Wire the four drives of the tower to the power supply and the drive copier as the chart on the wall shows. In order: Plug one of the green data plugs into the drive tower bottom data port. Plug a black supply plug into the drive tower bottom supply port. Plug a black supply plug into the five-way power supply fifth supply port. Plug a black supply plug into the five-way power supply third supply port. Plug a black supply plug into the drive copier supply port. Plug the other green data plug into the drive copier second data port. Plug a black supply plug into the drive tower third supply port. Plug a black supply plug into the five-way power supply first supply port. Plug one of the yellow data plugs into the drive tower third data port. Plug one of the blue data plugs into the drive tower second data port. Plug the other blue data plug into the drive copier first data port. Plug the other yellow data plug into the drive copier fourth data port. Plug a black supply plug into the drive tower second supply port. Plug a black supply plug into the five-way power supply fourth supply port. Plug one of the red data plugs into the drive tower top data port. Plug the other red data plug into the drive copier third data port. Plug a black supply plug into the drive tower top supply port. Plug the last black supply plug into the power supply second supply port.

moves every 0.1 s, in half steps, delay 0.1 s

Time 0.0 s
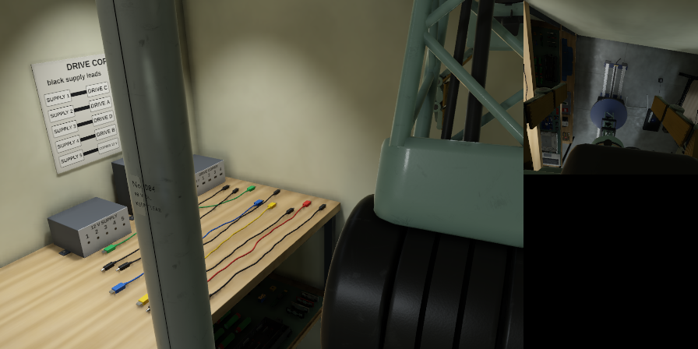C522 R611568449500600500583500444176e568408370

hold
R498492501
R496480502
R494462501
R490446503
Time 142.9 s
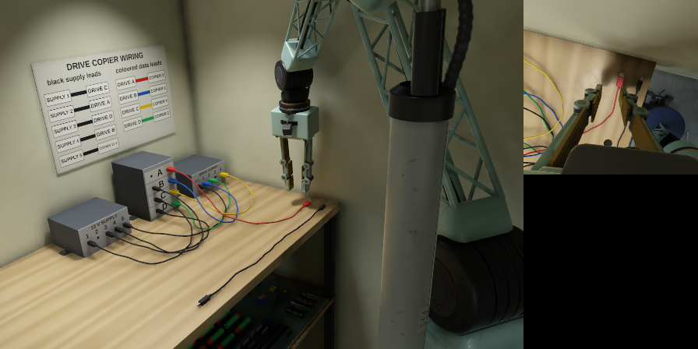C522 R526637558502600506585502448040e549469472

R518512500500510496500
hold
hold
hold
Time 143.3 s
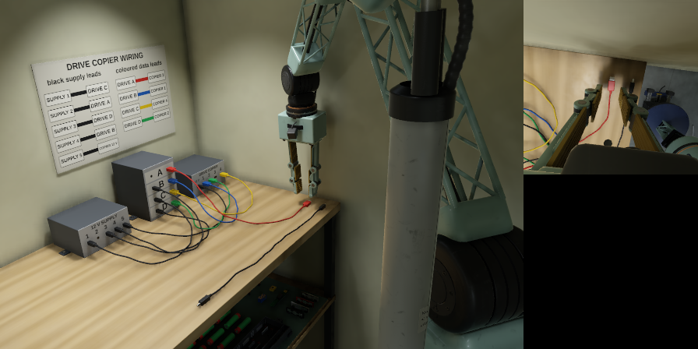C522 R529639558503600506582501442040e550470474

hold
hold
R503512501500496500485
R503526501500494500500
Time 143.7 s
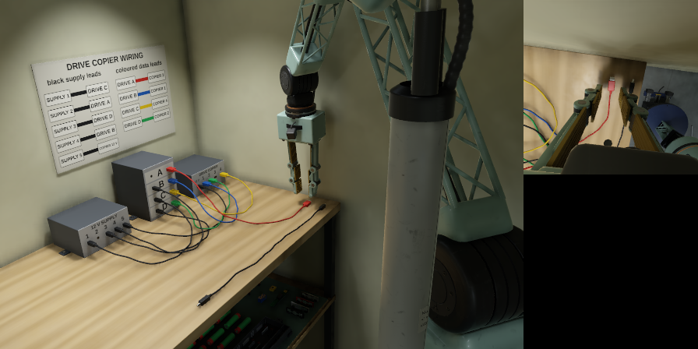C522 R529639558504600506582500443040e550470474

R503534501500496500500
R502532499500496500500
R502530499
R499526498
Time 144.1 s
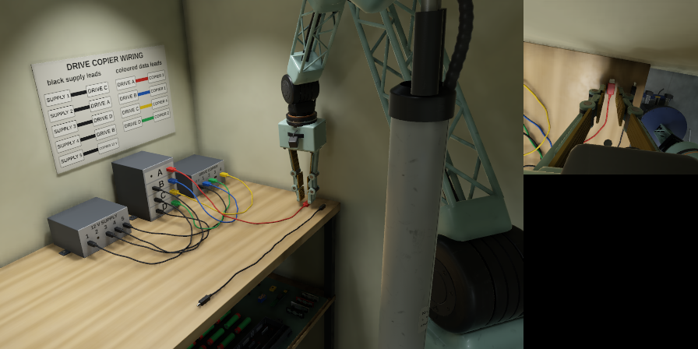C522 R530646558504600505584500446025e549473478

R499514498
hold
R500500500
R500500500500500500475
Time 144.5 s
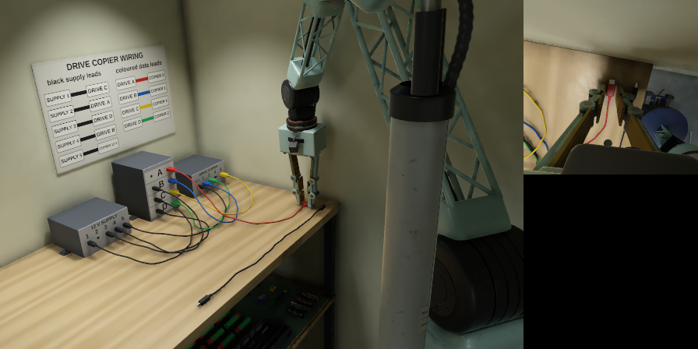C522 R530649558504600506584500446025e549475480

hold
hold
hold
hold
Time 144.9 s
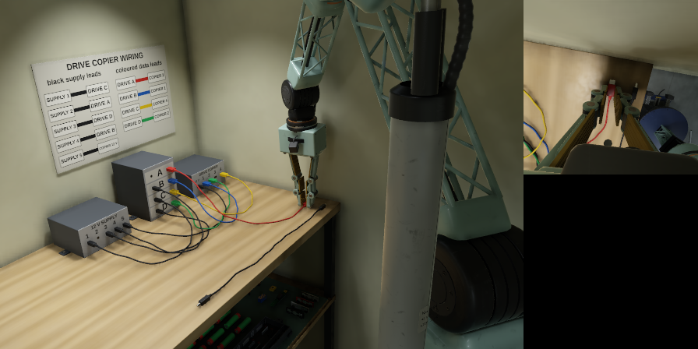C522 R530649558504600506584500446016e549475480

hold
R499486498500498500500
R494470496500492500500
R480450501500482500500
R462444510500470500500
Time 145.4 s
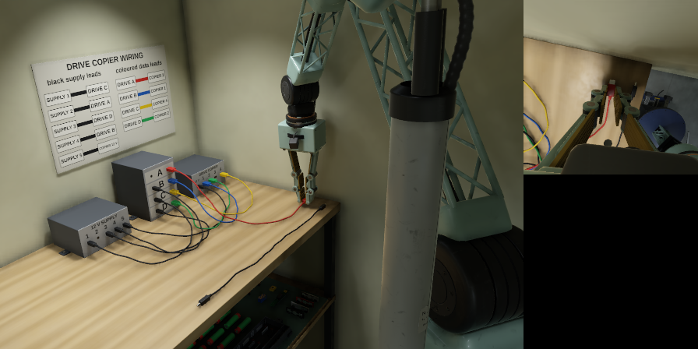C522 R529644557503600506587500450016e549473478

R437460531497456499500
R415484554497444499500
R402500567500438500500
R402498567501438502500
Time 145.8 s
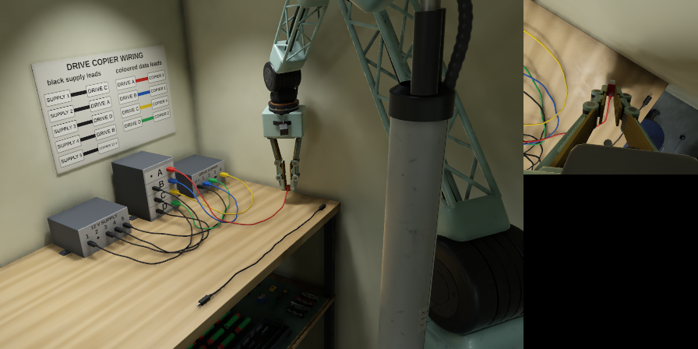C522 R514637565503600505599498484016e544473477

R402498567503438505500
R402500567503438505500
R404500568504438504500
R402500567504438504500
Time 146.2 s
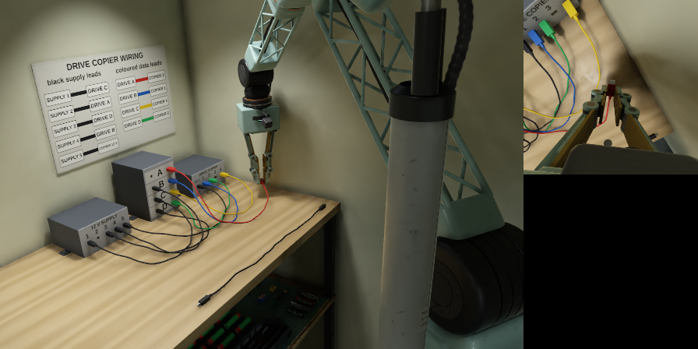C522 R493636580500600505595499530016e534484486

R402504567502438504500
R406508563502438504500
R417520553503446505500
R431526541504456504500
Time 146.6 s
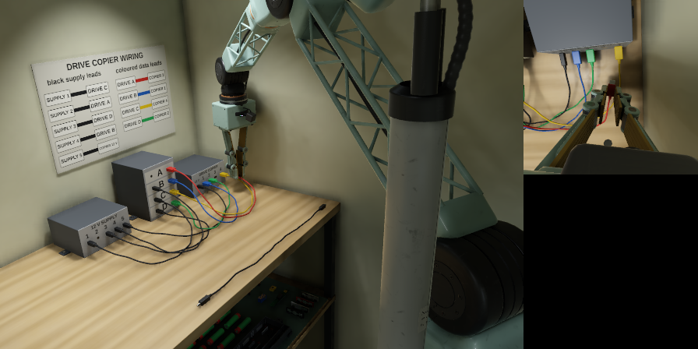C522 R473637594497600503572500570016e523498495

R450524530504470504500
R467514519504486504500
R483506511
R495502503501498502500
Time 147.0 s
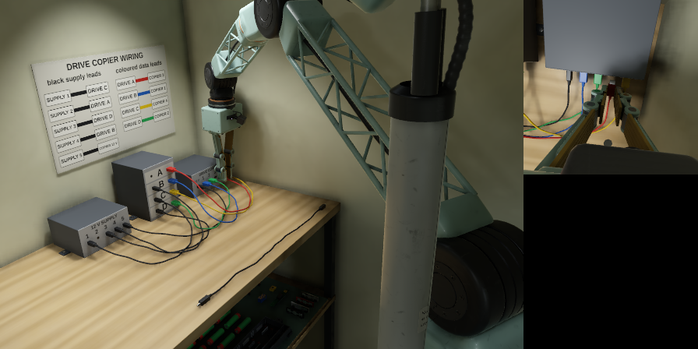C522 R463641600495600503558500582016e517508501

hold
hold
hold
R494502505
R487502509
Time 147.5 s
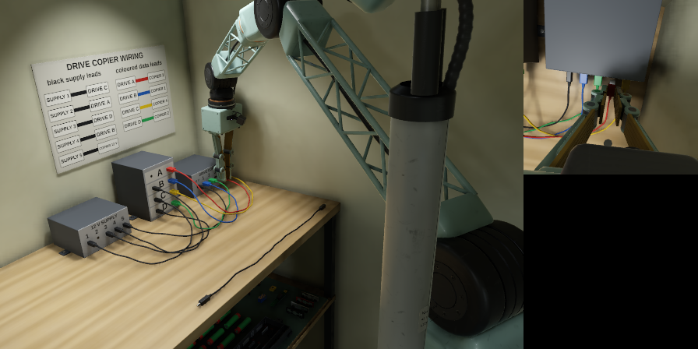C522 R463641600495600504557500582016e517508501

R485502510
R487500509
R487500509503500501500
R485502510
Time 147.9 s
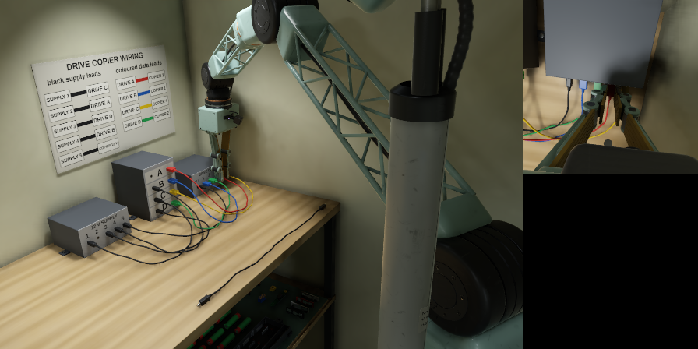C522 R460641601495600503557500582016e515511502

R486502512
R484502513
R489502510
hold
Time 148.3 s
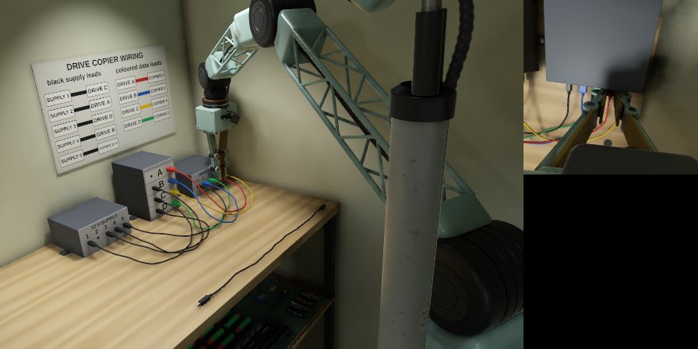C522 R458641603496600503557500582016e513513503

hold
R497502504
R504502498
R504502498
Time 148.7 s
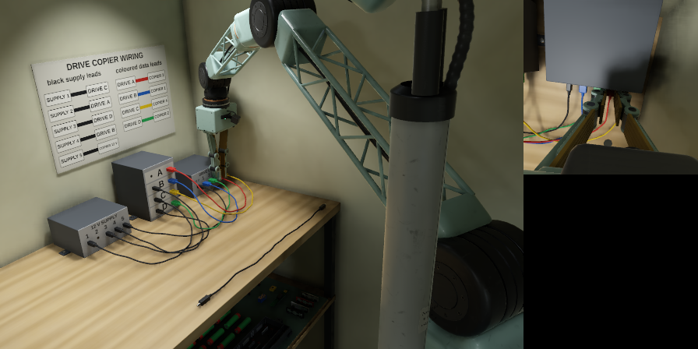C522 R459641602495600503557500582016e514513503

hold
hold
R500502500
R498500501500500500510
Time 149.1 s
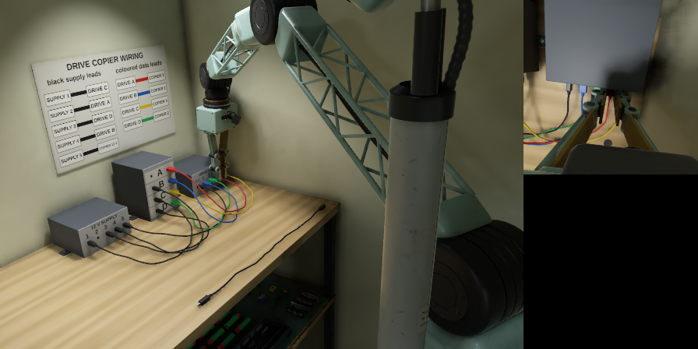C522 R459641602495600504557500582016e514512502

R498488501500500500503
R504474498500502500522
R519466484500506500500
R537472468498514501500
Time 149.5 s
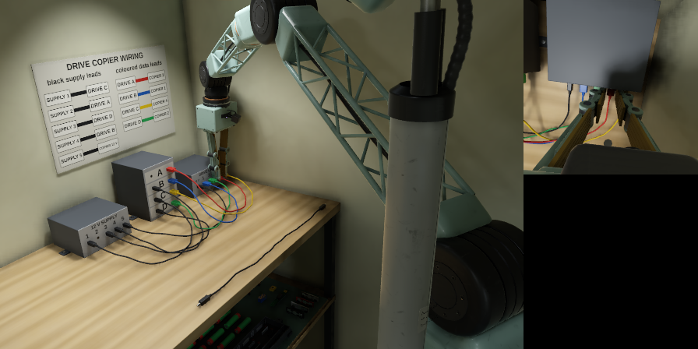C522 R459638602494600504558500582022e515510502

R561482452498526501500
R581488439500538500500
R595492434499550498500
R602494435497558499500
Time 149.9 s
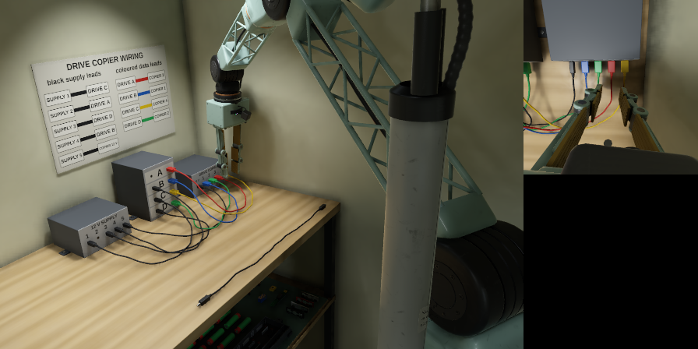C522 R471634593494600506572500569040e523496493

R605500438496562497500
R605498436496562497500
R605500438496564497500
R605500438495564498500
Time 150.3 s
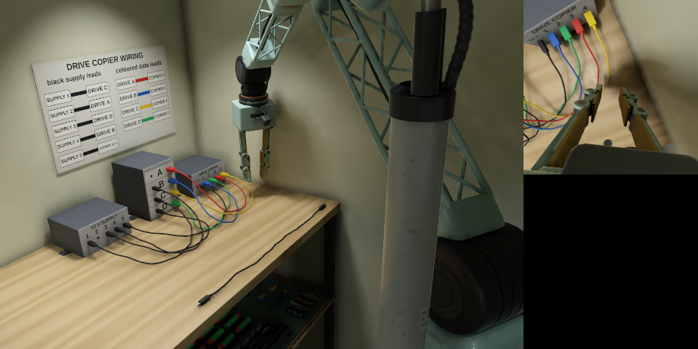C522 R493634579496600509595501530040e534481483

R604502439494562496500
R604502439496564496500
R605500441496564496500
R603504442496562496500
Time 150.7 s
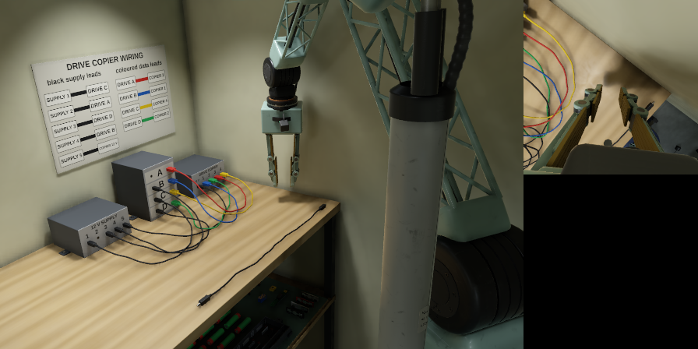C522 R516634565500600509598502482040e546471474

R592514447496556496500
R576520455496546497500
R554522470496534497500
R536518482496522496500
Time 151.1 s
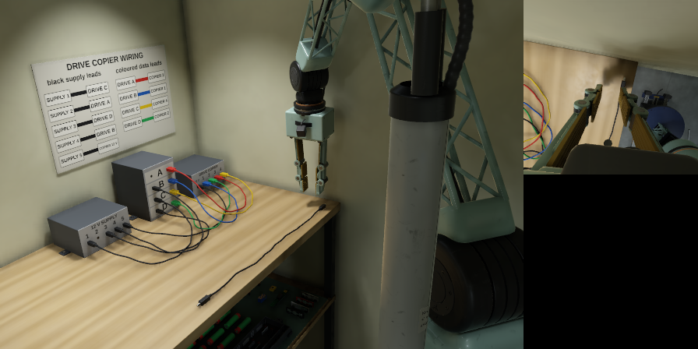C522 R536637553502600507582502443040e555466469

R514512493
R504504498498502496500
hold
hold
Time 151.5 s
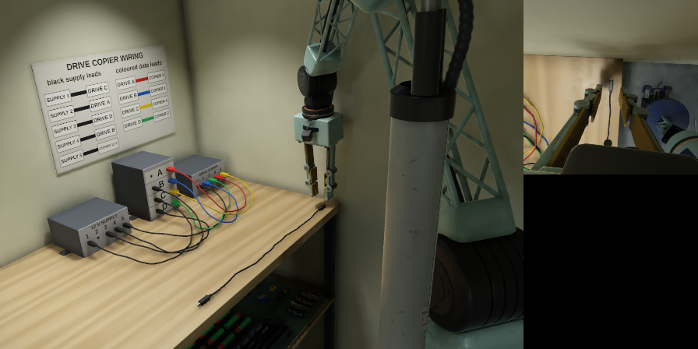C522 R541639550504600506576501435040e556466470

R501512502499496498482
R501524502500490500500
R501534502500490500500
R503534501500492500500
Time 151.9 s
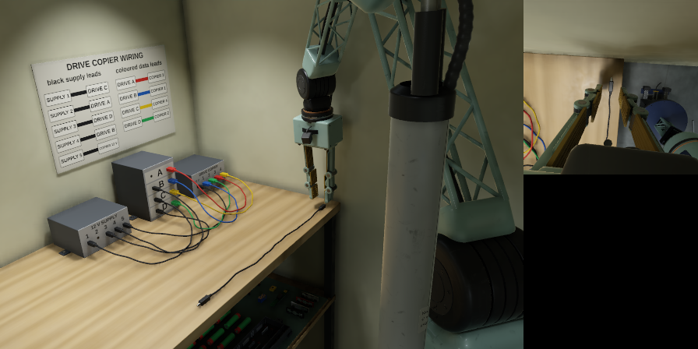C522 R541642551504600505578500438037e556468472

R500534500
R500528500
R499516498
hold
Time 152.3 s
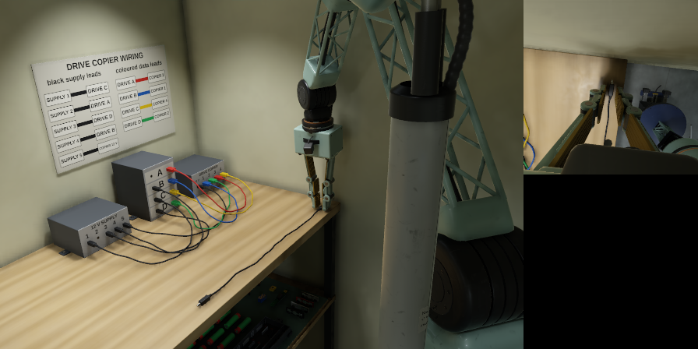C522 R541649551504600505581500441022e555471477

hold
R501500502500500500478
hold
R500500500
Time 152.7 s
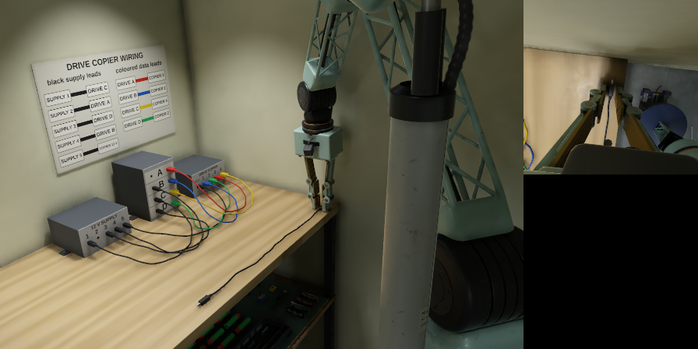C522 R541650551504600505581500441022e554471477

hold
hold
hold
R500484500500492500500
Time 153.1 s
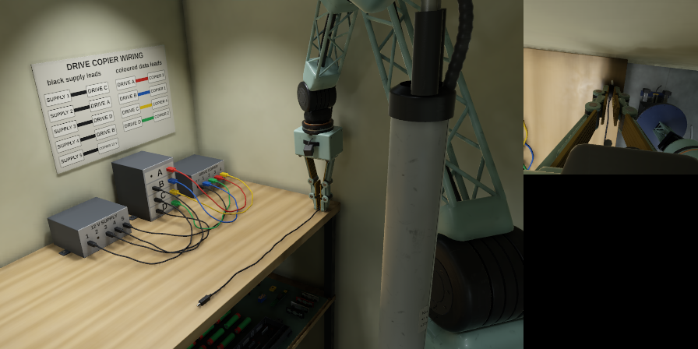C522 R541650551504600505581500441010e554471477

R498464501500482500500
R486438503500468500500
R465424506500456500500
R437418514500448500500
